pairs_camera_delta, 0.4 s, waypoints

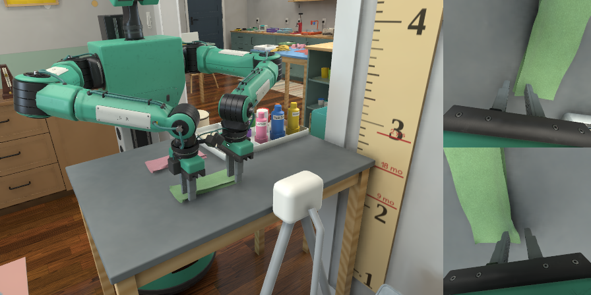R -89 121 862, 1 88 47, 56 38 -74, 27. L 37 81 935, 1 89 46, -57 -37 73, 27. Base. Camera 489, -5 -91 -41

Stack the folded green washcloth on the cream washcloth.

R: position x=+1 y=+15 z=+7 rotation rx=+0.0 ry=+0.0 rz=+0.0 | L: position x=+1 y=+15 z=+7 rotation rx=+0.0 ry=+0.1 rz=+0.0 | base forward=+0 left=+0 turn_left=+0.0
